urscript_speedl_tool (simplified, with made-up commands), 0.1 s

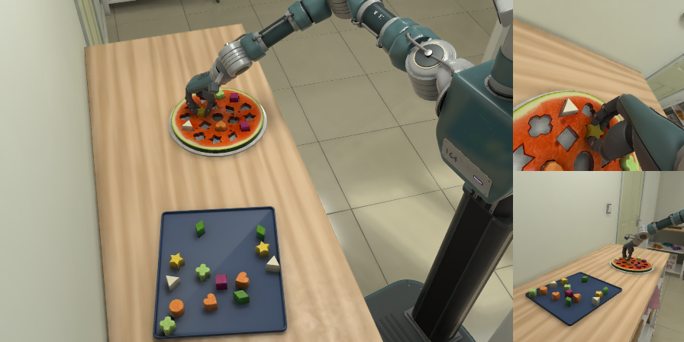R -163 1031 1179, -1 100 0, -94 -1 35, 15, tips 15 31 124, 24 61 125, 6 62 125, -10 43 56, -22 42 51. Base. Camera 1067, 0 74 67, 100 0 0

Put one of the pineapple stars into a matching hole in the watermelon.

speedl(in_tool([0.000, 0.004, -0.009, 0.00, 0.00, 0.00]), a=5)
rq_move(211)
set_thumb([0.000, -0.018, 0.001])
set_index([0.002, 0.013, -0.002])
set_middle([0.000, 0.017, 0.002])
set_ring([0.000, 0.000, 0.000])
set_little([0.000, 0.000, 0.000])
set_base([0.000, 0.000, 0.00])
